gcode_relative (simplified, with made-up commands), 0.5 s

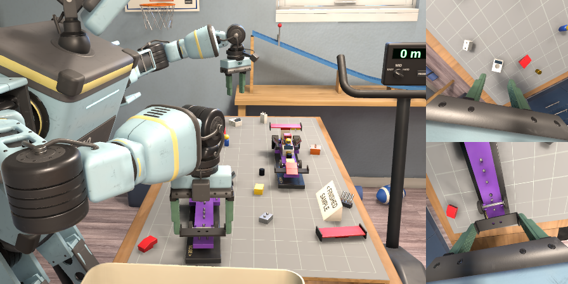R 439 -196 78, 0 0 -100, 98 21 0, 90. L 353 674 143, 0 0 -100, -65 -76 0, 48. Base. Camera 632 -934 528, -21 92 -34, 98 22 -1

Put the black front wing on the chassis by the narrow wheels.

T1 G91 G1 X0.0 Y-0.3 Z-14.1 A0.0 B0.0 C0.0 S83.7
